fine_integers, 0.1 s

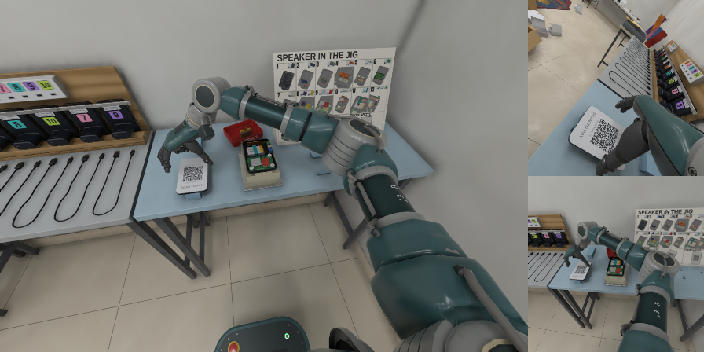R 550 129 84, 0 1 -100, 0 100 1, 96, tips 15 -12 123, 24 105 124, 6 106 125, -10 40 65, -22 39 60. Base. Camera 130 -15 497, 63 -11 -77, -18 -98 0
54971,12884,8392,55,31400,196,9600,1482,-1205,12304,2372,10534,12384,639,10559,12499,-993,3985,6549,-2151,3910,5972,0,0,0

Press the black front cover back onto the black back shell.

54984,12801,7061,191,31339,52,9600,1501,-1150,12310,2380,10540,12381,639,10647,12485,-975,3994,6525,-2106,3911,5893,3,-1,0
